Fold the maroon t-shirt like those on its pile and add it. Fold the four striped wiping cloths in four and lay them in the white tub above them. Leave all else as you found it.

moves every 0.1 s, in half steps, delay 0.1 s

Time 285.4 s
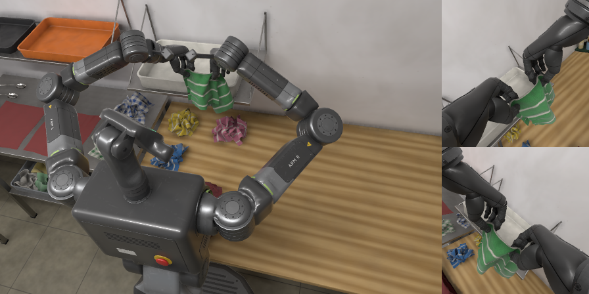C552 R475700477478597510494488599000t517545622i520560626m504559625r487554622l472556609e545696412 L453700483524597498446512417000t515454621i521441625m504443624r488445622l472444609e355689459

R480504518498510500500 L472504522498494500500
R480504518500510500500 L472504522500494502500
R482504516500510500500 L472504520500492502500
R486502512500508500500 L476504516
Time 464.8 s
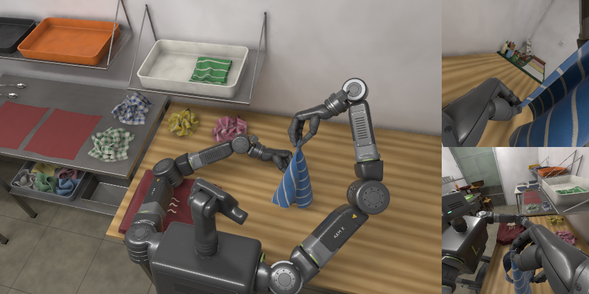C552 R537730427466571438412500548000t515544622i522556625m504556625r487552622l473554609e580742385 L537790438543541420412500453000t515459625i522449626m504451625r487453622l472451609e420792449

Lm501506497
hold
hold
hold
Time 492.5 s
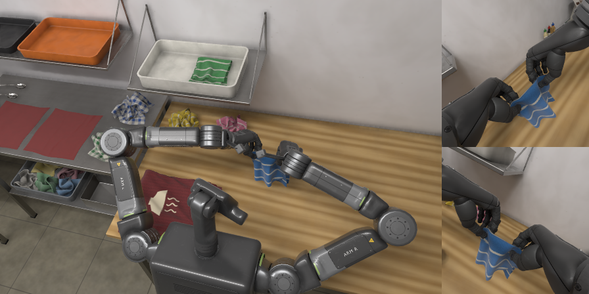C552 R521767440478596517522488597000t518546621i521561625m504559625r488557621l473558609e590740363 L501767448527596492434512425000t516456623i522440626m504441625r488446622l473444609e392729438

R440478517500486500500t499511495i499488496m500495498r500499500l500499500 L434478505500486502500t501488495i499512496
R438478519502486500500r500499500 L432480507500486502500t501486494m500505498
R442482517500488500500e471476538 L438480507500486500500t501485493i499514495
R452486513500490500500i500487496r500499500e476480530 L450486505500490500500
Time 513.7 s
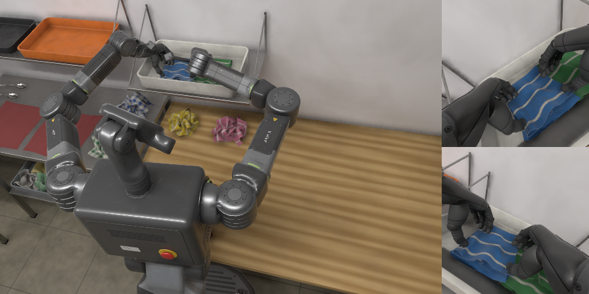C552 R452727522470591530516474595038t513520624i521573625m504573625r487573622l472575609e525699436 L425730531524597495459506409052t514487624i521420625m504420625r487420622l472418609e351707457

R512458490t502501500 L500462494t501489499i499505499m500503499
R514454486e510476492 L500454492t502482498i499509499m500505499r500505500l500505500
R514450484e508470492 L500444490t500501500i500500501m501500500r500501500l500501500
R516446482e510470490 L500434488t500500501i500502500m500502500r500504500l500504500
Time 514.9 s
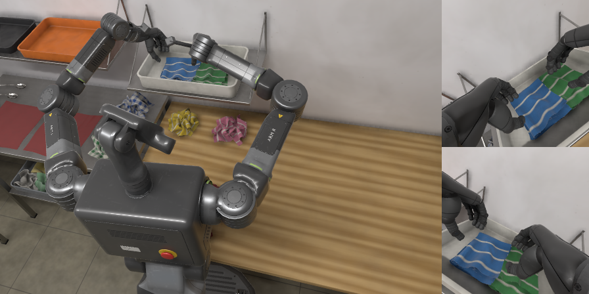C552 R456711519470591530516474595037t515521624i521573625m504573625r487573622l472575609e528691433 L425713529524597495459506409041t515481624i521425625m504425625r487425622l473423609e352699458

R522468472496494504500t500501500r500499500 L502470474504494502500t501495499m501500500r500503500l500503500
R541450455494492508500i500499500m500499500 L505452460506490504500t500498500m500501500l500501500
R551444443494490510500i499500500l500499500 L507446452506488506500t500498500m500500501r500504500l500504500
R559452437492490512500t501505500i499498500m500498500 L505452448506488508500t500493499i500503500m500502500
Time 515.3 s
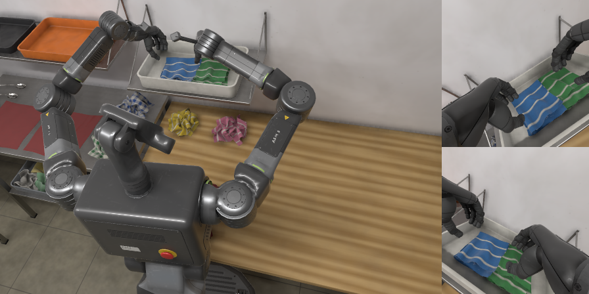C552 R463703511465590525513478597036t515521624i521572625m504572625r487572622l472575609e536689427 L425705523522598500464508407038t515479624i521426625m504426625r487428622l473425610e350695456

R563468437492490512500t500501500i499500500m501500500 L505466448504488508500t500498500m500504500e490474492
R567484441492492512500i500499500m500499500 L505484450502488506500i500503501m500504500e488480492
R567494441494494510500t500499500r500499500 L505494450502490504500t500497500i500501500m500501500l500501500
R569500443494496510500 L503498452502492504500t500501501m500501500
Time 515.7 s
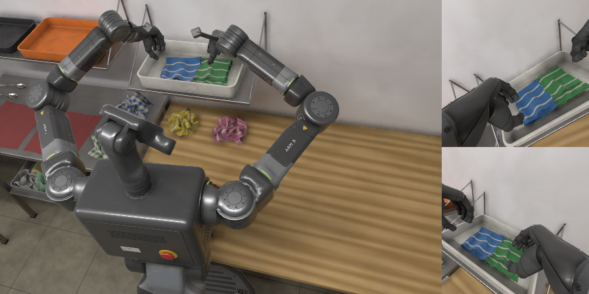C552 R475699499457588519509484598034t515523624i521571625m504571625r487572622l472574609e549691417 L426701513518598504471509405031t515475624i521429625m504429625r487430622l473427609e348691455

R571500441494498510500t500501500l500499500e557516433 L503500452500492504500t500498500i500503500m500501500
R573500441494498510500e555514427 L503500452500490504500t501492498i500506499m500504499
R577502439496496508500 L503502450500490506500t500499500i500499500m500500501
R579504441496496508500i500499500 L503504452502490506500t500503500i500499500m500501500
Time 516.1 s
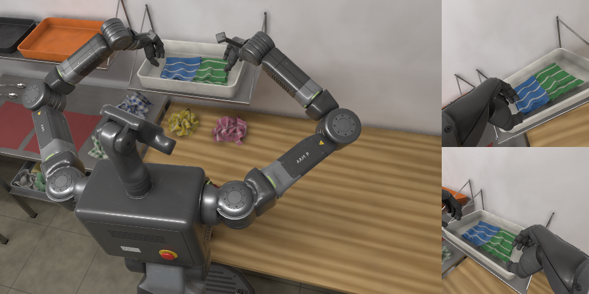C552 R490699488451586515508488599033t515523624i521571625m504571625r487571622l472573609e560695403 L427702504515599506477509403023t516470623i521433625m504431625r487430622l473428610e346690454

R581508443494496510500i501500500r500499500 L503508454500492504500t499506502
R585508445494496510500i500499500m500499500 L503512456500492504500t500503501
R585510447496496510500 L501512458500492504500
R573510455496498508500 L501512464502492504500
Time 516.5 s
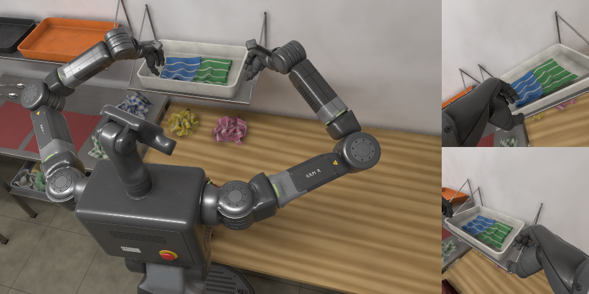C552 R506701477445583511507491599032t515523624i521570625m504570625r487570622l472573609e567700387 L428704496511599507482509402030t515476625i521431625m504431625r487430622l473428610e346689454

R553508465 L500510472500494502500
R528504480 L498506484
hold
L496500498500500500500
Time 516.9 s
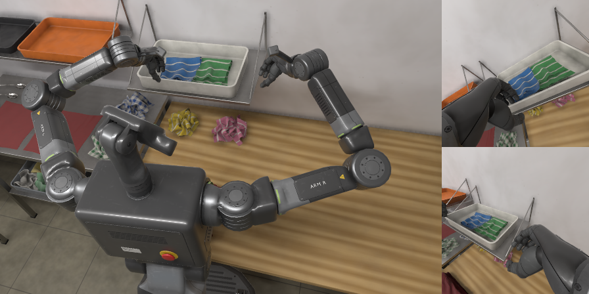C552 R514703473443582510507493600032t515523624i521570625m504570625r487570622l472573609e569701380 L428706492510599507485509402030t515476625i521431625m504431625r487430622l473428610e346689454

hold
hold
hold
hold
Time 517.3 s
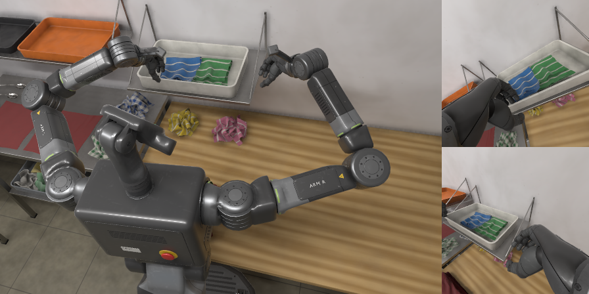C552 R514703473443582510507493600032t515523624i521570625m504570625r487570622l472573609e569701380 L428706492510599508485509402030t515476625i521431625m504431625r487430622l473428610e346689454

R494498498 L494498498
hold
L494498500
hold
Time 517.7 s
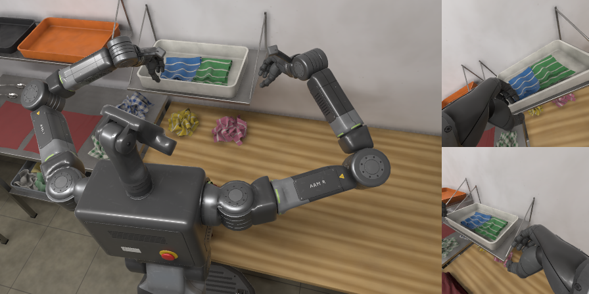C552 R513703473444582510507493600032t515523624i521570625m504570625r487570622l472573609e569701381 L428706493510599508485509402030t515476625i521431625m504431625r487430622l473428610e346689454

hold
R498498498
B498497499
B491489494
B481477488
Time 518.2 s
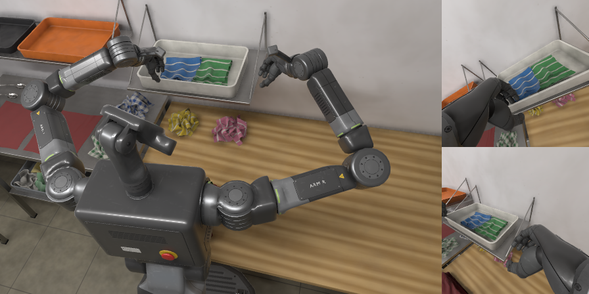C552 R514703473444582510507493600032t515523624i521570625m504570625r487570622l472573609e571701378 L428706492510599507485509402030t515476625i521431625m504431625r487430622l473428610e348689452

R506496488500500502500 B471467483
B465460480
B462456478
B464458479
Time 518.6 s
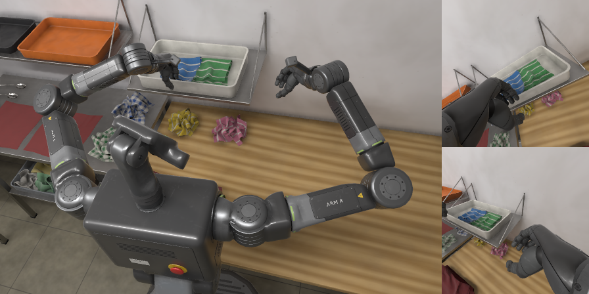C552 R532703452444582512512493599032t515523624i521570625m504570625r487570622l472573609e585702352 L448706476511599507479509403030t515476625i521431625m504431625r487430622l473428610e366689441

B468463481
B475470485
B484481490
hold
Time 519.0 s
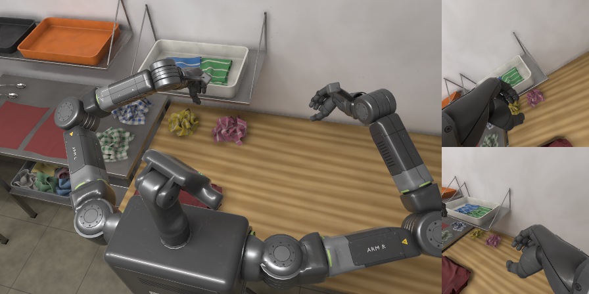C552 R549703431444581516517493598032t515523624i521570625m504570625r487570622l472573609e595701334 L466705460511599507475509404030t515476625i521431625m504431625r487430622l473428610e380690430

hold
hold
hold
hold
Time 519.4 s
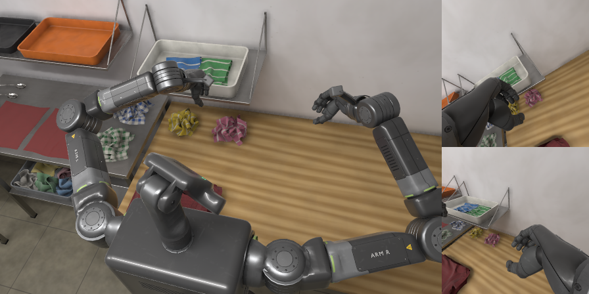C552 R548703432445582515517494598032t515523624i521570625m504570625r487570622l472573609e595701334 L465706461511599506474509404030t515476625i521431625m504431625r487430622l473428610e380690430

hold
hold
hold
hold
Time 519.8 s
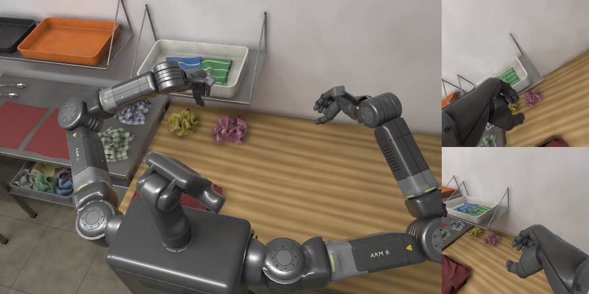C552 R550703430444582516518493598032t515523624i521570625m504570625r487570622l472573609e595701333 L467705459511599507474509404030t515476625i521431625m504431625r487430622l473428610e381689430

R494498502 L494500502
R498500498 L498500498
R500506496e500518502 L500506496e506520504
R498516496e500534508 L498518496e508538506
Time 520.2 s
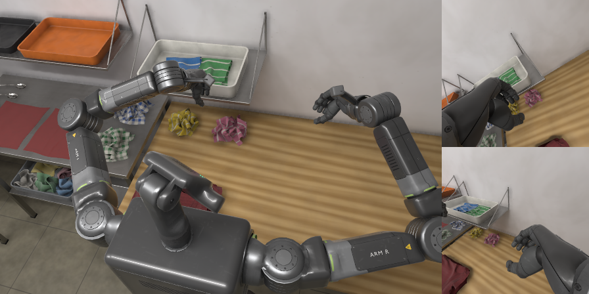C552 R550703431444582515518493598032t515523624i521570625m504570625r487570622l472573609e595702333 L467706460511599506474509404030t515476625i521431625m504431625r487430622l473428610e381690430

R496530498e500548512 L498530498e510554508
R496538500e500554510 L498536500e510560508
R498548500e500564510 L498548500e512570510
R498556500e502566506 L496558500e508574510
